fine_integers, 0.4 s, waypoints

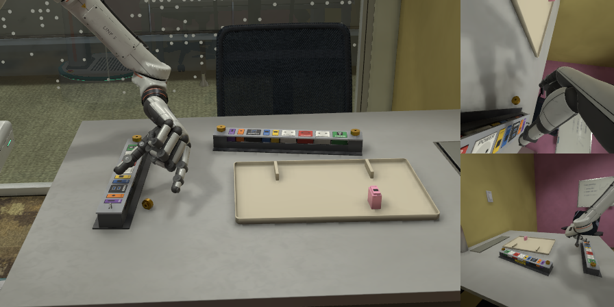R 562 -176 81, -51 -62 -60, 79 -61 -4, 99, tips 21 -15 175, 23 149 176, 1 62 105, -17 57 94, -31 55 85. Base. Camera 624 -1525 741, 9 91 -41, 99 -11 -2
56152,-17563,8075,22563,11301,-11574,9928,2110,-1529,17530,2298,14867,17603,70,6191,10504,-1670,5707,9418,-3144,5518,8524,0,0,0

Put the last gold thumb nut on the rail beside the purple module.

56153,-17566,8068,22609,11288,-11534,11467,2122,-1556,17561,2764,14876,17681,80,10876,16886,-1819,8854,15741,-3119,6863,13255,-18,-6,0
